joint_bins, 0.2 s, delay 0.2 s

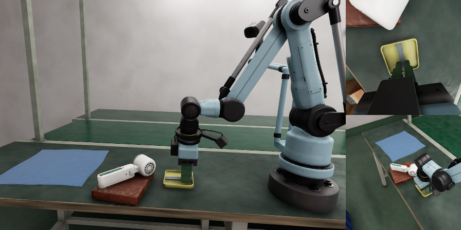R joints -4 20 150 -13 91 4, 309 -27 19, 0 -22 -98, 0 -98 22, 12. Camera 327 515 306, 5 -98 -19, -100 -5 3

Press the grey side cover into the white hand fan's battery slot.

128 126 126 128 128 128 74
